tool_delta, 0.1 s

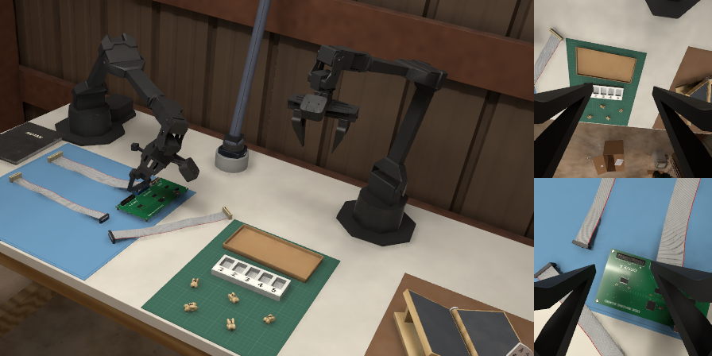R -239 810 1299, -48 88 7, 12 -1 99, 61. L 184 592 1180, 3 100 -3, 94 -4 -35, 66. Camera 1692, 6 50 86, 99 -12 0

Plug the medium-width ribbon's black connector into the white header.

R501472501507500486499 L500500500
